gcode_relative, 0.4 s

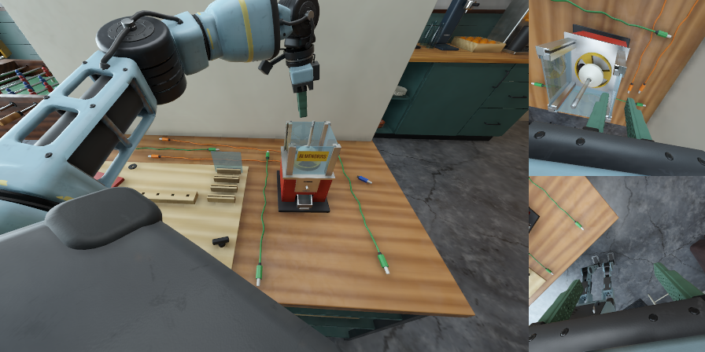R 379 -281 405, -1 1 -100, 0 -100 -1, 110. L 649 226 266, 10 -17 -98, 86 52 0, 26. Base. Head 32 45. Camera 155 43 520, 60 37 -71, 53 -85 0

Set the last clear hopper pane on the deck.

T2 G91 G1 X-46.0 Y83.3 Z-22.1 A3.4 B2.5 C-1.0 S26.2
